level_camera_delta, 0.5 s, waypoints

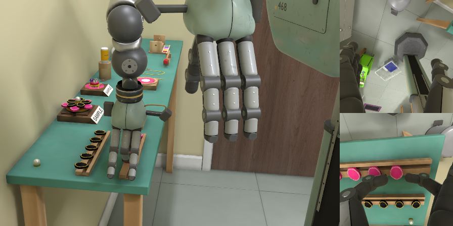R -77 458 822, 0 100 5, -8 5 -100, 27, tips 0 -23 129, 23 99 132, 0 22 131, -23 99 132. L 57 177 461, 0 100 0, -24 0 97, 126, tips 0 76 145, 23 -74 147, 0 -74 147, -23 -74 147. Base. Camera 488, 2 39 92, 100 -4 0

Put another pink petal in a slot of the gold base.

R496514501499498500501t500500500i500504496m500499500r500504496 L500500500500500500500 B500500500
